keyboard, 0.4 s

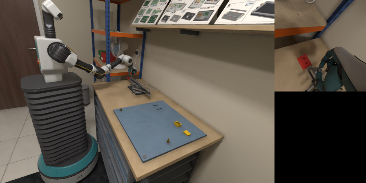R -25 444 1337, 0 100 1, 55 0 84, 5, tips 18 32 107, 19 59 108, 7 44 65, -10 43 58, -22 41 52. Base. Camera 542, 4 42 91, 100 -9 0

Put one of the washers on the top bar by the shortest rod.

> d1 f2 w1 x5
